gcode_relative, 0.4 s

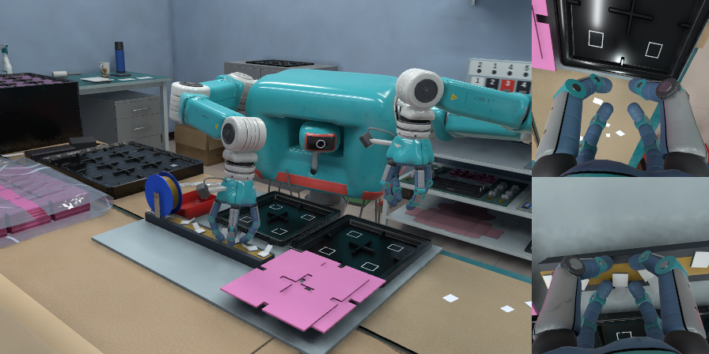R 548 29 794, 13 -3 -99, -87 -49 -10, 30, tips 0 -20 123, 21 0 123, 0 23 123, -22 0 123. L 404 331 894, 2 0 -100, -70 -71 -1, 29, tips 0 21 123, 21 0 123, 0 -21 123, -21 0 123. Base. Camera 1293 536 1219, -82 -48 -31, -51 86 2

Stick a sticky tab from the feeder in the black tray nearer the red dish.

T1 G91 G1 X0.0 Y0.0 Z0.0 A0.0 B0.0 C0.0 S7.9
T1 M100 (thumb) 0.0 7.2 0.1
T1 M100 (index) -6.6 0.0 0.2
T1 M100 (middle) 0.0 -3.1 0.1
T1 M100 (ring) 6.2 0.0 0.2
T2 G91 G1 X31.5 Y-48.1 Z-14.3 A1.9 B-0.6 C-39.1 S30.2
